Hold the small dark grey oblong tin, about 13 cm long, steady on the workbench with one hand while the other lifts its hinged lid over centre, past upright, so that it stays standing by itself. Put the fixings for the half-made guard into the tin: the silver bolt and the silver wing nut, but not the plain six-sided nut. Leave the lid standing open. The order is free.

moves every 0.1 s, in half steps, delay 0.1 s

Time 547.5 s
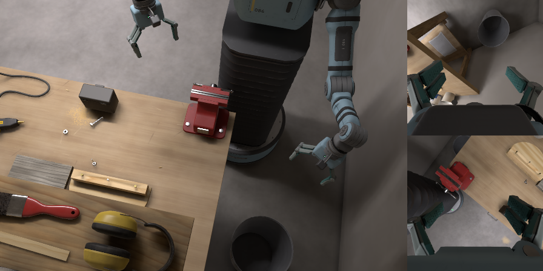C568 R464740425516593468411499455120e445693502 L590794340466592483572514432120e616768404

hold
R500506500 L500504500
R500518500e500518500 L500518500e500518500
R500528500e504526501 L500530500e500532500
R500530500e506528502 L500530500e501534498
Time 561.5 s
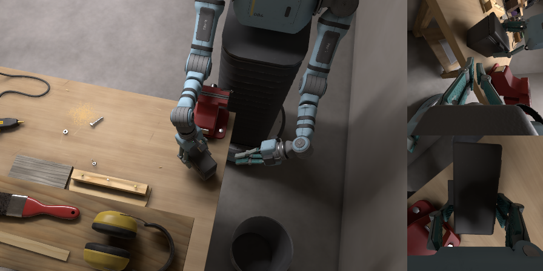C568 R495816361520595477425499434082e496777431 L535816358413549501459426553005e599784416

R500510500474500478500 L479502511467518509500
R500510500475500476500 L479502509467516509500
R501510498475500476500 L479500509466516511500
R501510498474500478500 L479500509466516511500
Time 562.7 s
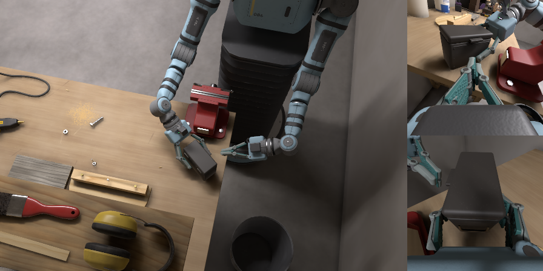C568 R495822360556553436425500434082e482791454 L522816364405532500493479597000e594786420

R500504500487500489500 L487500506475506505500
L494500504484504503500
hold
R500498500498500499500
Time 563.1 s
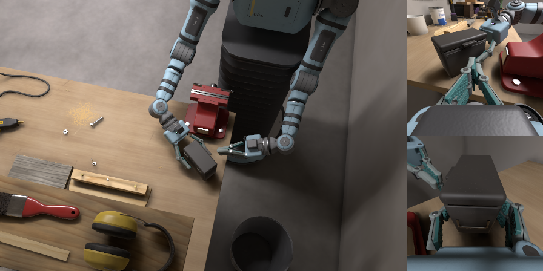C568 R495823360561538430425500434082e482791455 L519817365404528500500500600000e593787421

R500500500498500499460 L500500500
R500500500500500500460
R500500500502500501460
R500498500500500500460
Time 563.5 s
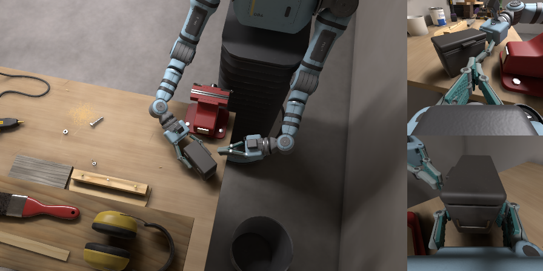C568 R495823360561538430425500434065e482791455 L519817365404528500500500600000e593787421

R502500501500500500490
R502500501500500500490
R502500501500500500490
hold
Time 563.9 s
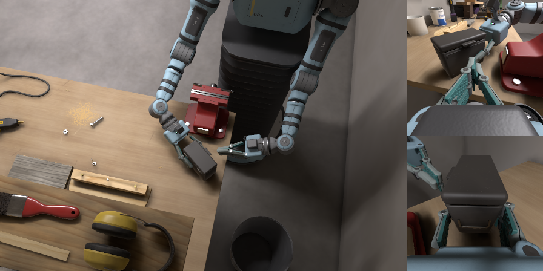C568 R495823360561538430425500434061e482791455 L519817365404528500500500600000e593786421

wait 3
R500500500 L481498499
L462498499
L456498499
L462498499
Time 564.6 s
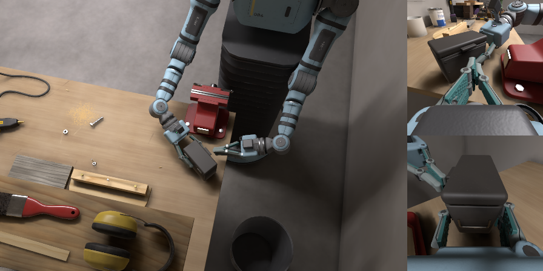C568 R495823360561538430425500434061e482791455 L514816365404527500500500600000e591785419

L473498498
L485496499
L494492498
L498486499
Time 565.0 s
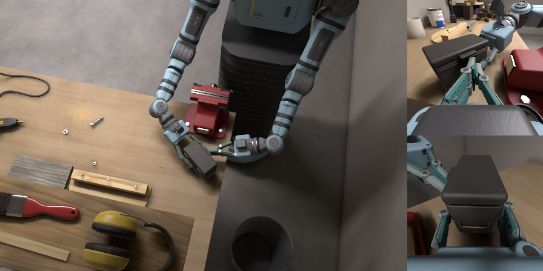C568 R495823360561538430425500434061e482791455 L509816365404528500500500600000e587781417

L500484500
L498480499499500502500
L498474499
L500472500
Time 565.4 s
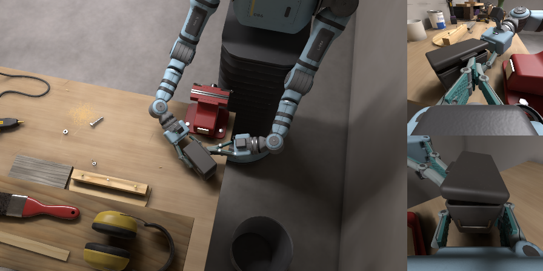C568 R495823360561538430425500434061e482791455 L509812364404528500500500600000e587782418

L495466496500504500500
L489458490498508499500
L482458480499508497500
L473460475501506498500
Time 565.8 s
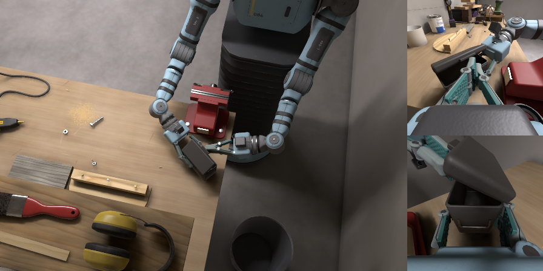C568 R495823360561538430424500434061e482791456 L507805363404528503503501600000e586780417

L467466473501498498500
L465474472500490496500
L465482472500486496500
L469490476500484496500
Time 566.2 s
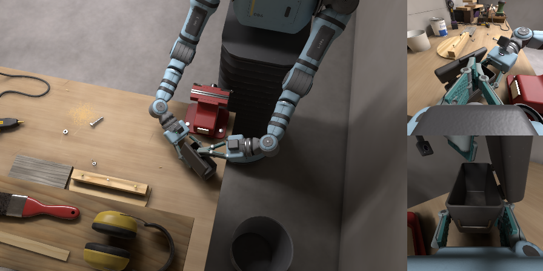C568 R495823360561538430424500434061e482791456 L501799358405530502502500600000e582770410

L472496479500484496500
L477500483500486496500
L483504487500488496500
L489504490
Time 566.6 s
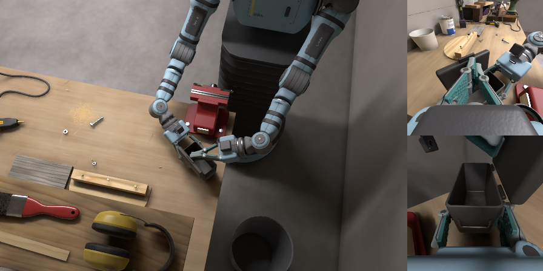C568 R495823360561538430424500434061e482791455 L495797353406533492492500600000e578765409

L494504493500496500500
hold
L500500500
hold
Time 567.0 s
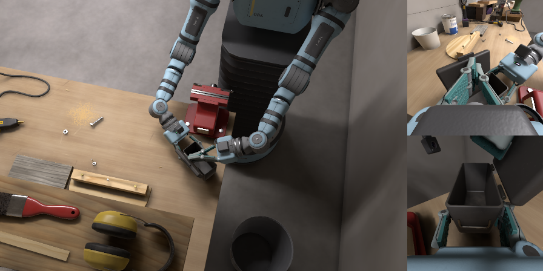C568 R495823360561538430424500434061e482791455 L493798352406534489489500599000e577763408

hold
R500500500500500500515
hold
hold
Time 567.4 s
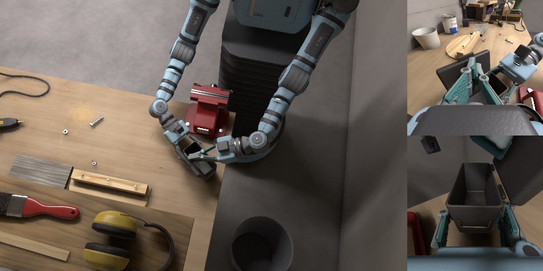C568 R495823360561538430424501434063e482791455 L493798352406534489488500599000e577763408

hold
R499498504 L504498501
R485494518500496500500 L523496502
R466492534500492500500 L547494505
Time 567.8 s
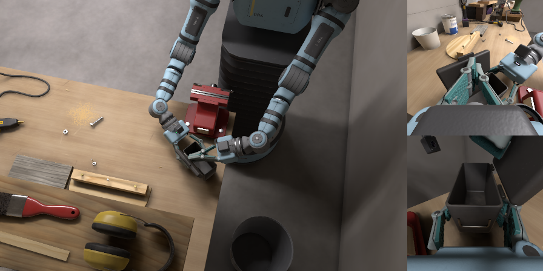C568 R494823361561538430425501434077e481791456 L494798352406534489489500599000e577764409

R446486553500486500500 L576492509
R434476563499482502500 L596488512500500500522
R430450551500482511500 L607486512
R432430533499482519500 L605484509499502502540
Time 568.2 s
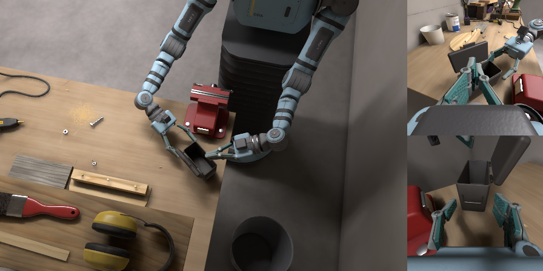C568 R483819372567539437431499427077e472788461 L511796354407535488487501599003e584778416

R430430521497482531500 L609480504501502503538
R427444520492484540500 L608480502501502503540
R424466521485484552500 L606480501502502501525
R423484523479484563500 L599480505500502500523
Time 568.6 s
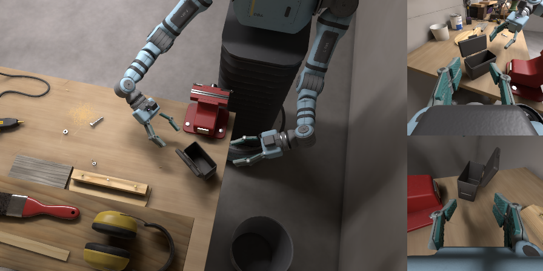C568 R467806376563552442443481420077e461780462 L533792355407534488487500599070e598786419

R420496526477482568500 L580482504
R417502527479482569500 L554488503
R415504528485482569500 L528494500
R413504527493480570495 L509498499
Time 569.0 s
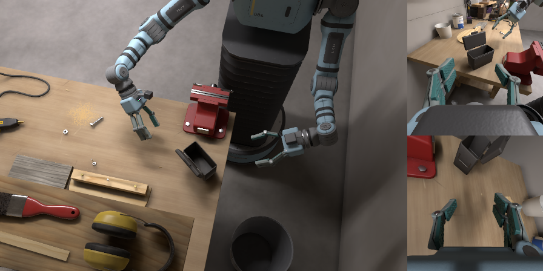C568 R451805382541569440471447420077e454775469 L548789355407534488487501599084e611788418

R411504527499480572500
R410502529501478571470
R409502532511476568500
R404502535521474565465
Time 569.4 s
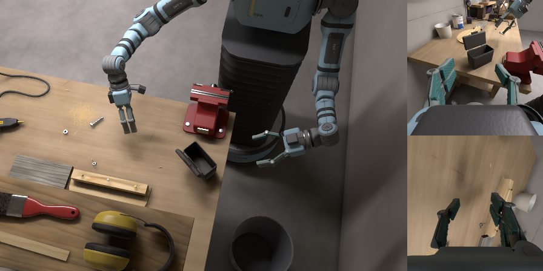C568 R432806388511582443513442419056e450771474 L548789355407534488488500599084e612788418

R403504532526472561500
R405506533530470558500
R405508533536468554500
R412510531538470546500
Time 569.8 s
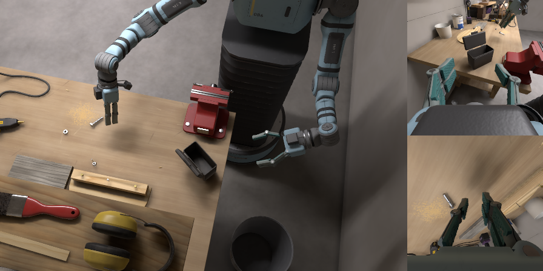C568 R412807395485590459551472419029e448768471 L548789355407534488488501599084e612788418

R428508527534474536500
R450506520524482526500
R475502510513492516500
hold
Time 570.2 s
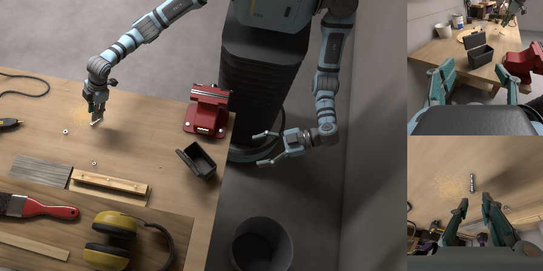C568 R398808400470592475568501426029e450766463 L548789355407534488488500599084e612788418

R500500500
hold
hold
hold
R495518496
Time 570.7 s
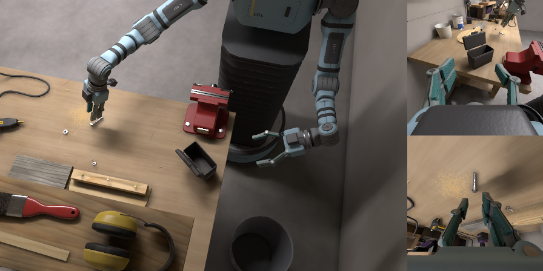C568 R398808400469592476567503426029e450767462 L548789355407534488488500599084e612788418

R488534491500502500500
R485542488500504500500
R486544486500504500500
R487542489
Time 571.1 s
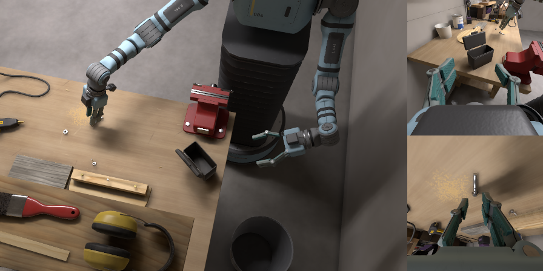C568 R395815399469592477566503425029e452767458 L548789355407534488488501599084e612788418

R488538491499502502500
R488532491
R490526492
R493516495
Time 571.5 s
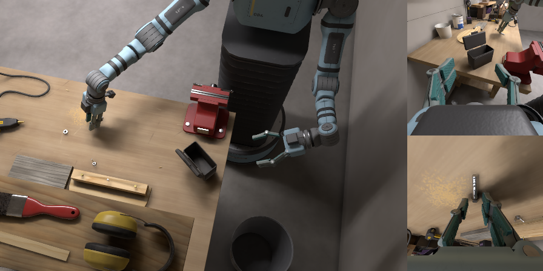C568 R393823397469592477566503425029e454765452 L548789355407534488488501599084e612788418

hold
R501500498
hold
hold
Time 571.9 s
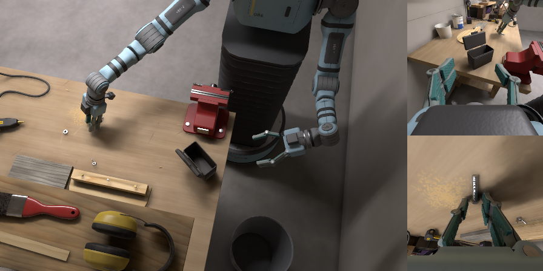C568 R392825396468592477565504425029e454763450 L548789355407534488488500599084e612788418

hold
R500500500500500500471
R499500502500502500500
hold
hold
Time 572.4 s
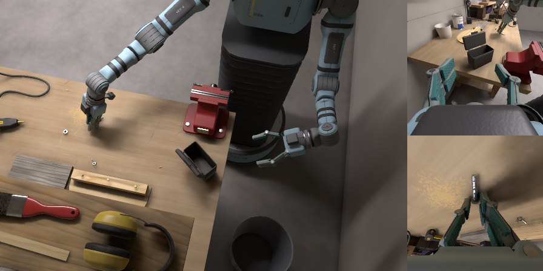C568 R392824396468592477565503424018e454763450 L548789355407534488488500599084e612788418

R500504500
hold
hold
hold
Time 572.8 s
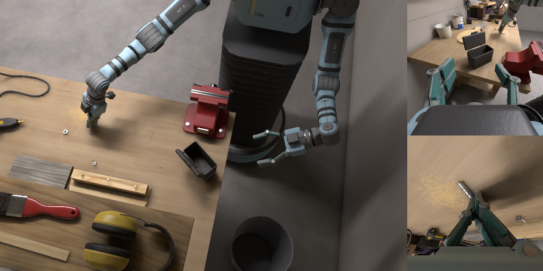C568 R392824396468592477565504424000e454763450 L549789355407534488488501599084e612788418

hold
L498500499
hold
R498502499500500500500
hold
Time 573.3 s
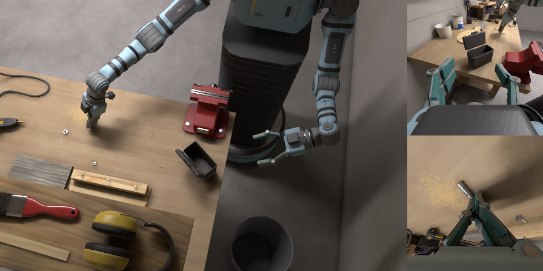C568 R392824396468592477565504424000e454763450 L549789355407534488488501599084e612788418

hold
hold
L500500500
hold
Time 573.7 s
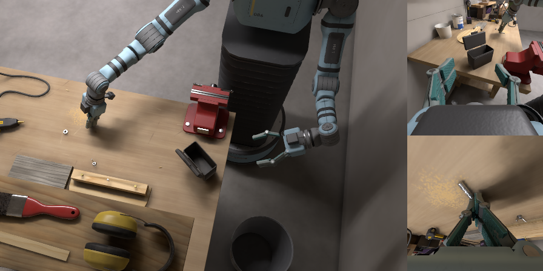C568 R392824396467592477565504424000e454763451 L549789355407534488488501599084e612788418

hold
R500486500
R500470504501496496516
R502460511505488491500
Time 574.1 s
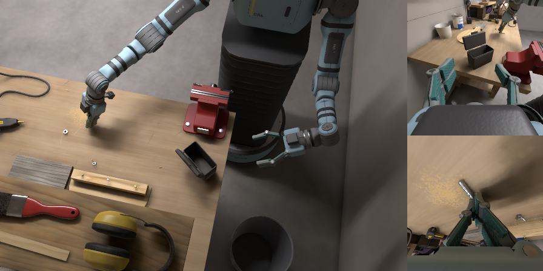C568 R392822396468592477565504424000e454764451 L548789355407534488488500599084e612788418

R504458518509482488530
R505460521510478485500
R503464520510478485506
R505470517509482488500
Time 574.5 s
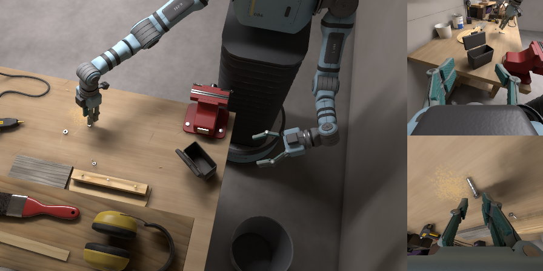C568 R393814400479595479575501433032e451759452 L548789355407534488488501599084e612788418

R504480512507488492500
R502490507504494495500
hold
R501498503
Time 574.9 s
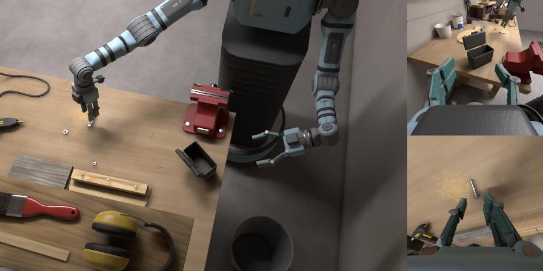C568 R393810402486597481580500439036e449752449 L548789355407534488488500599084e612788418

hold
hold
hold
R500504500 L500504500
R500518500e500520500 L500518500e500518500
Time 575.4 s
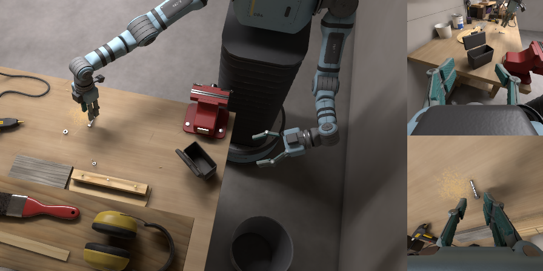C568 R393810402486597481579500439036e449752450 L548789355407534488488500599084e612788418

R500534500e499540502 L500536500e500536500
R500548500e499552502 L500548500e500550500
R499542497e500546500 L500542500e501546498
R500536500e500540500 L500534500e501538498
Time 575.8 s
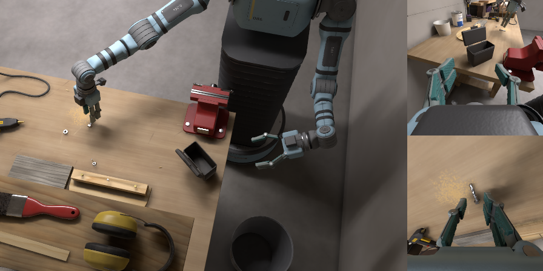C568 R393817402486597481579500439036e449758450 L548795355407534488488500599084e612794418

R500518500e499522502 L502518501e501520498
hold
hold
hold
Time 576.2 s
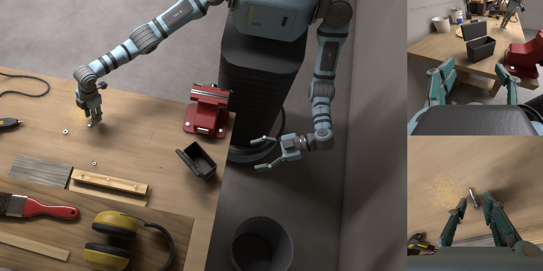C568 R393821402486597481579500439036e449763450 L548800355407534488488500599084e612800418

L500500500
hold
R501506503500496500500
R500514506500490500500
